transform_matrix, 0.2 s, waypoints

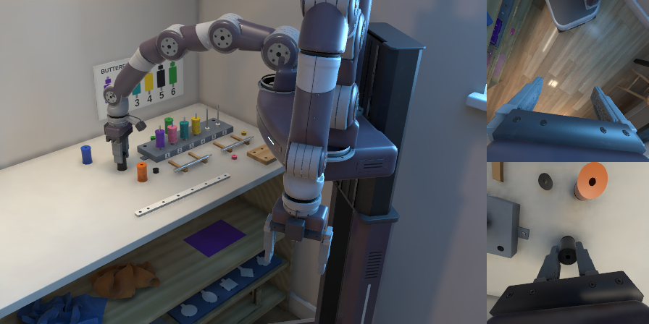R 519 -427 846, 0 0 -100, 45 89 0, 32. L 182 403 1038, -1 -1 -100, -87 50 0, 94. Base. Camera 471 1184 1704, -19 -85 -48, -98 20 4
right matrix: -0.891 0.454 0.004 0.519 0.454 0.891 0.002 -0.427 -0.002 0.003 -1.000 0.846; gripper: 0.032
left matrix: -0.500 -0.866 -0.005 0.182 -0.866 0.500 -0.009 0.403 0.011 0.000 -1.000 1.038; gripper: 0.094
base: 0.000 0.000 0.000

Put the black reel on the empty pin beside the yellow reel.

right matrix: -0.891 0.454 0.004 0.519 0.454 0.891 0.002 -0.428 -0.003 0.004 -1.000 0.847; gripper: 0.026
left matrix: -0.500 -0.866 -0.005 0.182 -0.866 0.500 -0.010 0.402 0.011 0.000 -1.000 1.038
